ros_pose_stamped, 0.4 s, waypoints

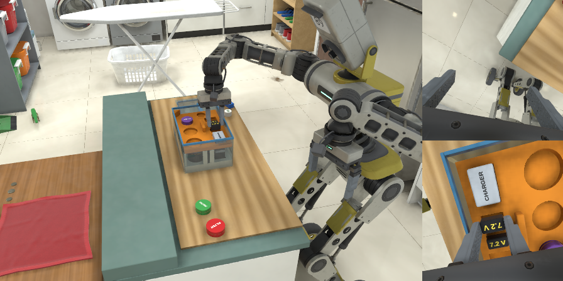R 422 -209 139, 2 12 -99, 99 -15 0, 35. L 331 318 250, 0 0 -100, 16 -99 0, 110. Base. Camera 864 890 871, -30 -77 -56, -93 37 -2
right_pose: {position: {x: 0.4220, y: -0.2095, z: 0.1387}, orientation: {x: -0.756, y: -0.652, z: -0.044, w: 0.039}}
right_gripper: {position: 0.0348}
left_pose: {position: {x: 0.3306, y: 0.3179, z: 0.2504}, orientation: {x: -0.997, y: -0.081, z: 0.000, w: 0.002}}
left_gripper: {position: 0.1100}
base: {forward: 0.0000, left: 0.0000, turn_left: 0.000}

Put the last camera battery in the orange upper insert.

right_pose: {position: {x: 0.4222, y: -0.2098, z: 0.1248}, orientation: {x: -0.756, y: -0.652, z: -0.045, w: 0.040}}
right_gripper: {position: 0.0225}
